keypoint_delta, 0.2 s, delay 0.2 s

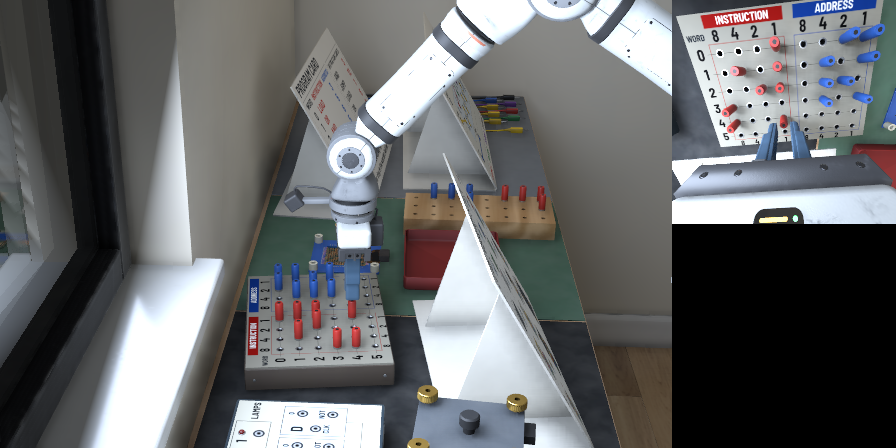R 21 785 1428, -1 100 0, -5 0 100, 18. Base. Camera 880, 0 43 90, 100 0 0

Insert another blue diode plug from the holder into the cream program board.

R498476571508501501493501499
